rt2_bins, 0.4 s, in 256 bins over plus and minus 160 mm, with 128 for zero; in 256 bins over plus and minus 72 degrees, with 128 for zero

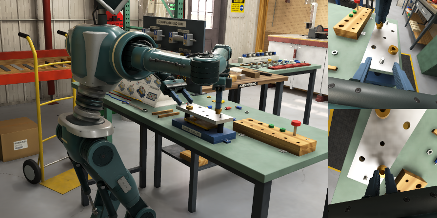R 348 -359 122, 0 0 -100, 77 64 0, 13. L 319 -185 103, -1 -88 -48, -100 1 0, 50. Base. Camera -656 -1355 506, 57 77 -28, 81 -59 3

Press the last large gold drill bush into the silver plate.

0 128 128 112 128 128 128 225 128 128 128 128 128 128 140 128 128 128
